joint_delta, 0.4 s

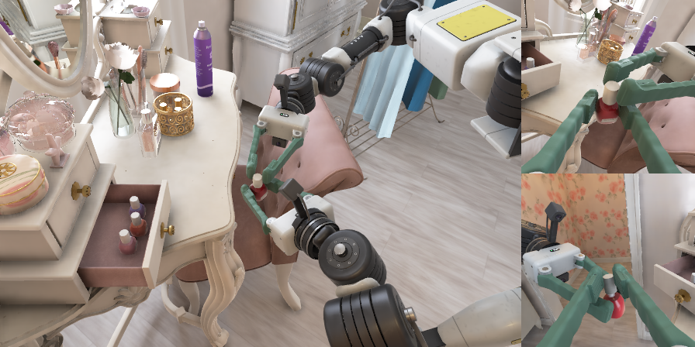R joints 109 88 -95 121 5 27 -106, 563 -298 200, 50 86 -11, 87 -50 0, 14. L joints 87 -1 -63 96 -30 -34 -111, 564 -293 160, 35 -89 -29, -90 -41 16, 29. Torso joints 315. Camera 669 150 632, -17 -71 -69, -98 17 6

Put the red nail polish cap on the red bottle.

R497499499499503501498486 L500500500500500500500471
